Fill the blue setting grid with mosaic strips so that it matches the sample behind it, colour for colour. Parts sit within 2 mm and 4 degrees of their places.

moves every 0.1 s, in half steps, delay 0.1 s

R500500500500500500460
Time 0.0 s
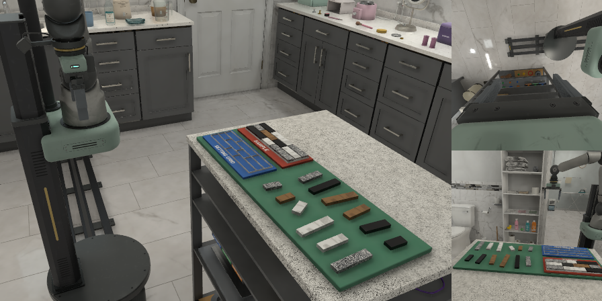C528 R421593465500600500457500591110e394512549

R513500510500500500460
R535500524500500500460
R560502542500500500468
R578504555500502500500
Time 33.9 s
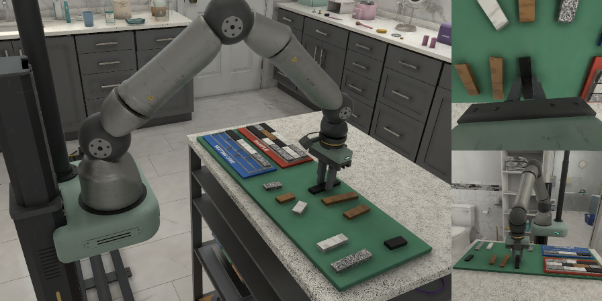C528 R574654482500600500447500585022e506540462

R493470506500486500500
R482460516500476500500
R465464530500468500500
R446474546500464500500
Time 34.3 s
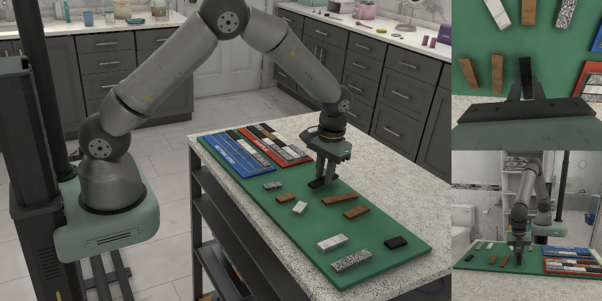C528 R573649484500600500439500579022e503537462

R433480556500464500500
R429486560500464500500
R429492560500462500500
R427496561500462500500
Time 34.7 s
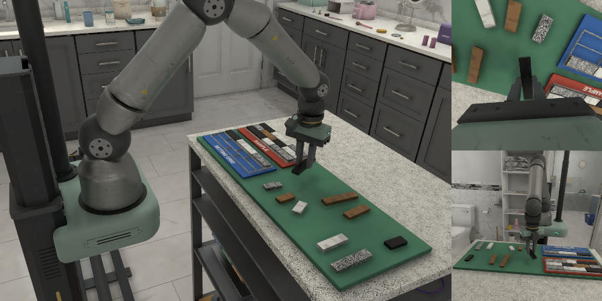C528 R559644496500600500419500559022e494530464

R427498561500464500500
R427498561499464502500
R429500560499464502500
R429500560500464500500
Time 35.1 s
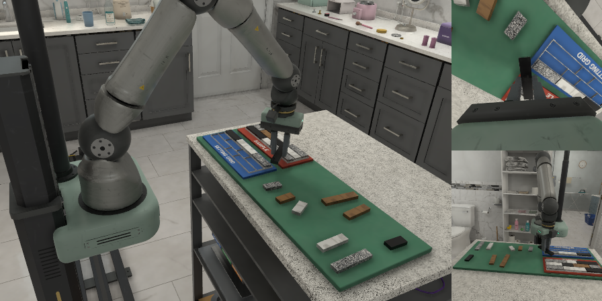C528 R543644509500600500406500534022e488526468

R427500561500462500500
R427500561500462500500
R428500562500464500500
R427502559500464500500
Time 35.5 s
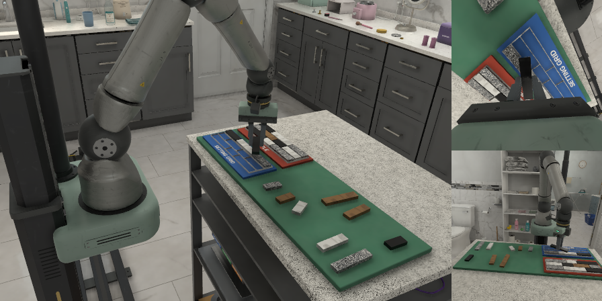C528 R527644523500600500400500506022e483524473

R427502559500464500500
R430506558501464503500
R439510554501462503500
R450514543500466500500
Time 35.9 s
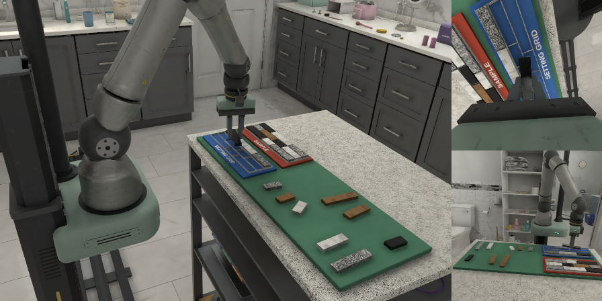C528 R511644536500600500402500478022e480523479

R462514531500470500500
R476510520500478500500
R489506510502488501500
R496502505502494501500
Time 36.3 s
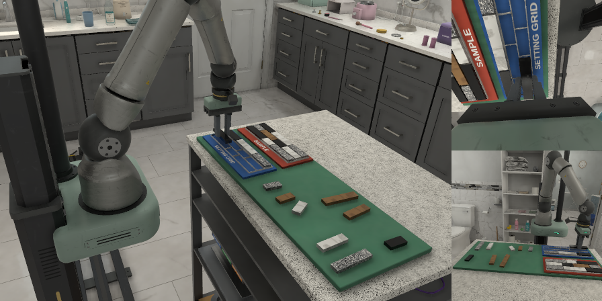C528 R503647544500600500410500457022e480525483

R500500500500498500500
hold
R500500500
hold
R500506500
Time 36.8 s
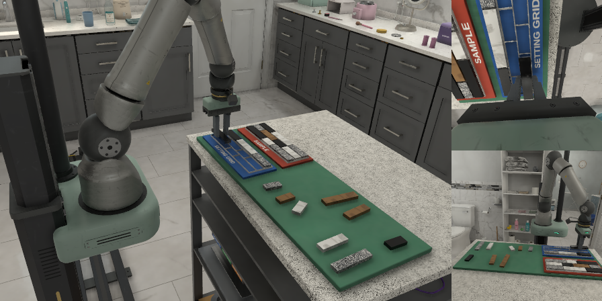C528 R502648544500600500411500454022e481525483

R500514500
R500518500
R500516500
R500512500
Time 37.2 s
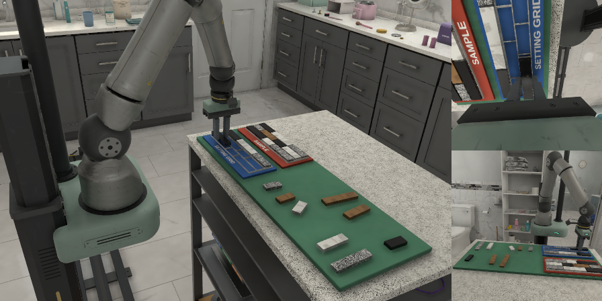C528 R502650544500600500411500454022e482526484

hold
hold
hold
R498502499498500499516
hold
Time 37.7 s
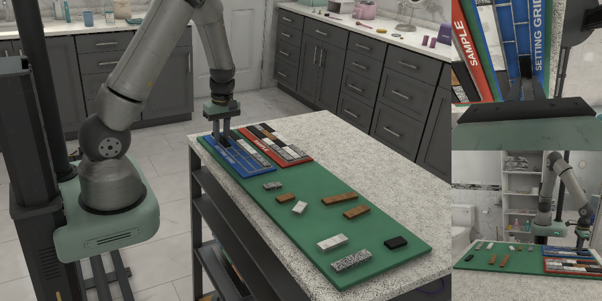C528 R502651544500600501411500454022e483527485

R500502500
hold
R501492498500504500500
R503476493500510500500
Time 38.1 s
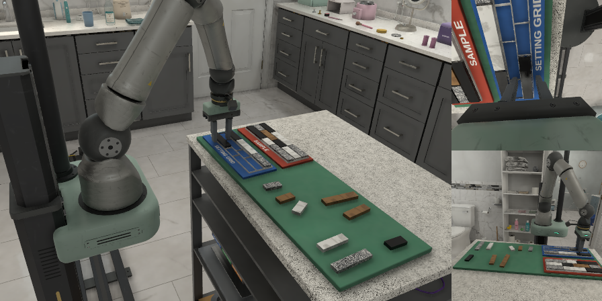C528 R502652544500600500411500454038e483527485

R513468475500516500500
R527472455500522500500
R539480437500524500500
R548486423500526500500e495484452
